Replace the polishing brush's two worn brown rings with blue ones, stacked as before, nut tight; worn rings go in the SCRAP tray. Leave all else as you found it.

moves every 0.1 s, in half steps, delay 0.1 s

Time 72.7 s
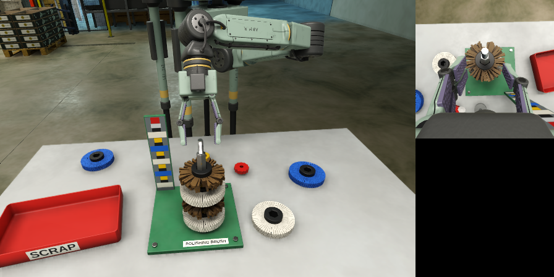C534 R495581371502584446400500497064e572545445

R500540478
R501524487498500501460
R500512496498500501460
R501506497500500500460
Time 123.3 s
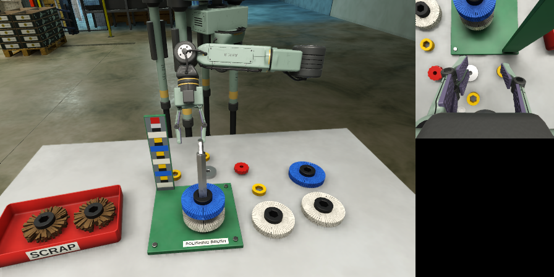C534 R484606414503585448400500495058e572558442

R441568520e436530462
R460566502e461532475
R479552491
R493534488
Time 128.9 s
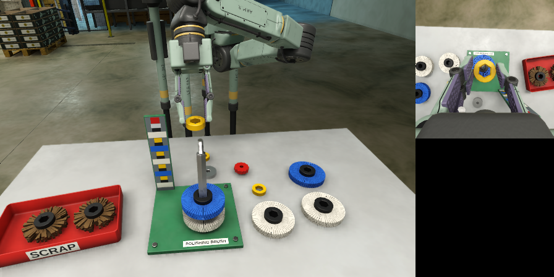C534 R493563368504587451400500491041e563544440

R508510488
R501504497
hold
hold
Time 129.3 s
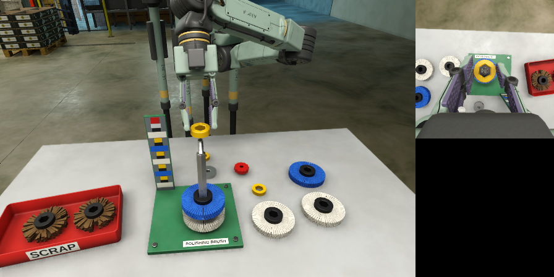C534 R495564366504587450400500491041e564545440

hold
hold
R498500501
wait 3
R500514500
R499528498
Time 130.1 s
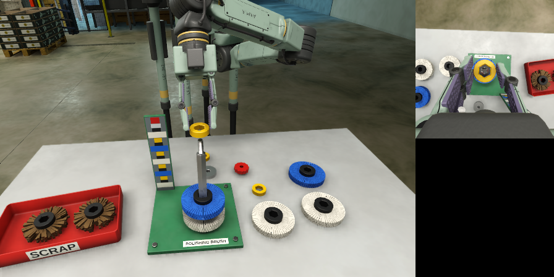C534 R495565366504587450400500491041e564545440

R499546498
R500556500500498500500
R501552502
R502542499500500500500e510528498
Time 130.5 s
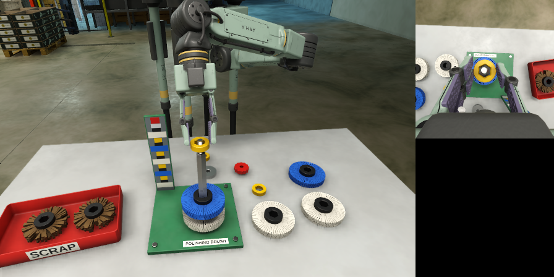C534 R494575366505587450401500490041e565549439

R502544499
R500552500
R498562501
R498570501
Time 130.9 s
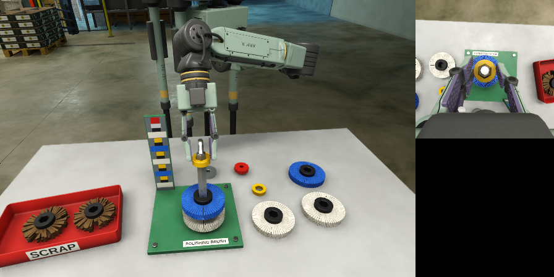C534 R495585366505587450400500490041e567555439

R501574502
R501574502e508544499
R500568500
R498556501
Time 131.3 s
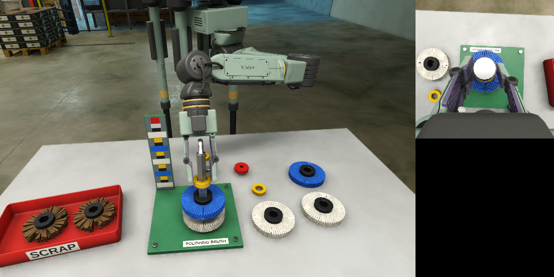C534 R495602366505587450400500490041e570563439

R498538501
R500520500
R500510500
R500506500500500500517
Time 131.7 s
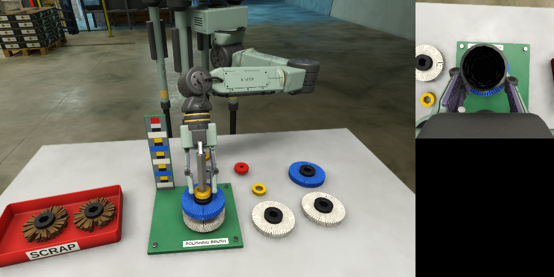C534 R495609366505587450400500490041e570568439

R500504500
hold
R500500500
hold
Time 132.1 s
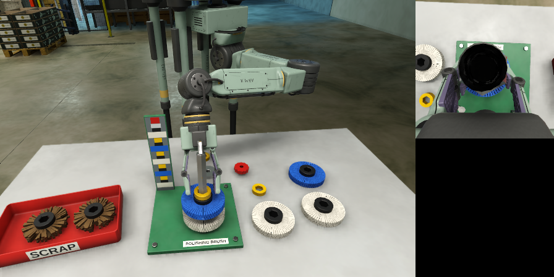C534 R495609366505587450400500490058e570568439

hold
R500490506
R500474515
R497450529
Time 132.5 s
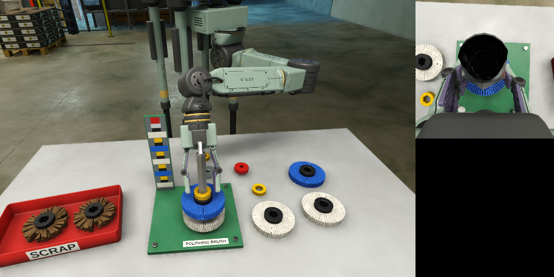C534 R495608367505587450400500490058e571568439

R496432538e505468507
R500422546e506464508
R509422546e510462513
R531438539e528472525
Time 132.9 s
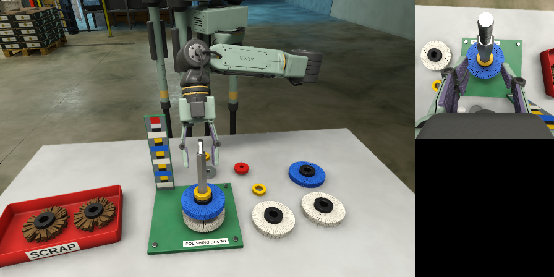C534 R494593376505586450400500490058e572561441

R558466525500500500506e546490537
R585492512e565510551
R602512505498500501500e571526561
R606524504497500499500e568536565
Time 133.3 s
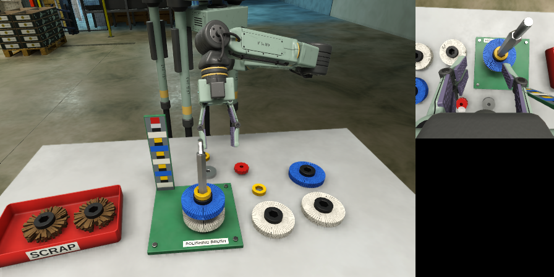C534 R508587381505586449400500490064e581558449

R605530502
R603536503
R603540503499500498500
R600542501497502499500
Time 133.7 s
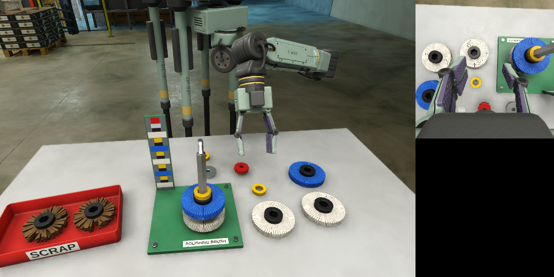C534 R532594381505585448400500491064e596567464

R600542501
R603544503e535550574
R601544503
R602546501497500499500
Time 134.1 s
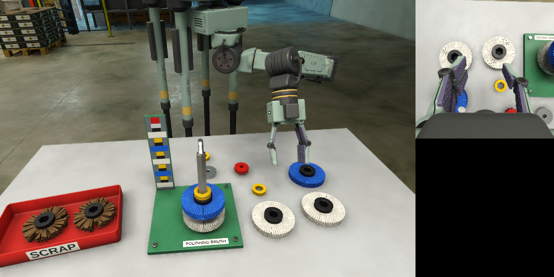C534 R553604382504585447400500492064e604576480

R597544499
R578552489
R557558481
R532550478
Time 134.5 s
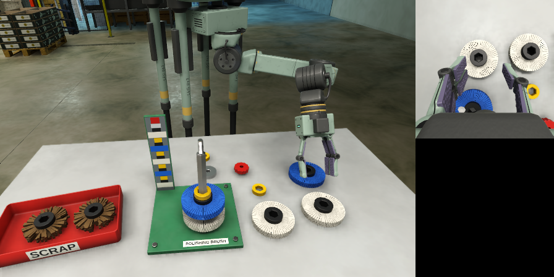C534 R572614381504584446400500492064e608584493

R512530482e494524496
R502514490e496514495
hold
hold
